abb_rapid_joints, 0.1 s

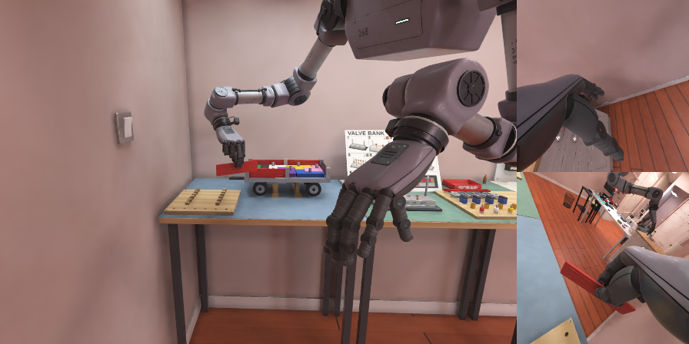R joints -7 50 99 91 -94 -94, 312 -403 181, -4 8 -100, -23 97 9, 0, tips 15 39 124, 21 54 126, 5 53 125, -12 43 55, -28 41 51. L joints -22 7 134 1 -76 0, 340 301 222, -1 9 -100, -100 4 2, 96, tips 15 12 123, 26 -105 124, 5 -106 125, -16 -106 122, -40 -102 103. Torso joints 649. Base. Camera 620 599 415, -35 -90 -24, -93 36 0
T_ROB_R: MoveAbsJ [-7.1,50.0,99.5,91.5,-94.0,-94.4], vmax, fine, tool0;
T_ROB_R: g_MoveTo 0.0;
T_ROB_R: Set_thumb [15.2,39.2,123.9];
T_ROB_R: Set_index [21.0,53.8,125.5];
T_ROB_R: Set_middle [5.0,53.4,124.8];
T_ROB_R: Set_ring [-11.8,42.9,55.3];
T_ROB_R: Set_little [-27.8,40.6,50.9];
T_ROB_L: MoveAbsJ [-22.2,6.6,134.2,0.7,-75.8,0.3], vmax, fine, tool0;
T_ROB_L: g_MoveTo 96.0;
T_ROB_L: Set_thumb [15.0,12.0,123.1];
T_ROB_L: Set_index [25.9,-105.4,124.4];
T_ROB_L: Set_middle [5.0,-106.2,125.3];
T_ROB_L: Set_ring [-16.1,-106.3,121.7];
T_ROB_L: Set_little [-39.7,-102.0,103.2];
Set_torso [648.8];
Set_base [0.0,0.0,0.0];

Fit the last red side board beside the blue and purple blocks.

T_ROB_R: MoveAbsJ [-7.2,50.2,99.5,91.6,-93.8,-94.4], vmax, fine, tool0;
T_ROB_R: g_MoveTo 0.5;
T_ROB_R: Set_thumb [15.9,49.7,120.3];
T_ROB_R: Set_index [20.5,47.7,123.0];
T_ROB_R: Set_middle [5.0,48.5,122.6];
T_ROB_R: Set_ring [-11.6,42.5,55.6];
T_ROB_R: Set_little [-27.7,40.7,50.9];
T_ROB_L: MoveAbsJ [-22.3,6.3,134.2,0.6,-75.8,0.1], vmax, fine, tool0;
Set_base [-1.0,0.9,-0.8];
